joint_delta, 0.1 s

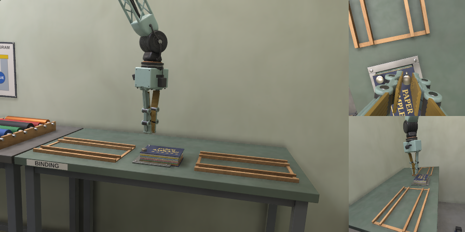R joints 37 37 110 0 33 -114, 608 -430 121, 0 0 -100, 98 -22 0, 18. Torso joints 164. Base. Camera -426 -898 369, 93 33 -17, 34 -94 5

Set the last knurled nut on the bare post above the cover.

R500500500499498501491 B500500500
